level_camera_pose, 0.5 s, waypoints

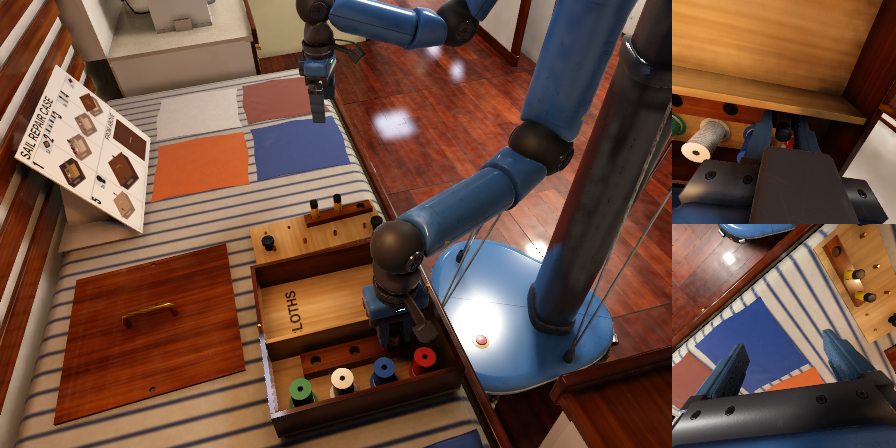R -63 548 953, 0 100 0, -21 0 -98, 94. L 54 701 436, 0 100 0, 97 0 23, 30. Base. Camera 1484, -5 70 71, 100 7 0
R484637488500600500479500402094 L514675359500600500597500523030 B500500500

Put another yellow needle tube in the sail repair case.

L513664361500600500597500523030
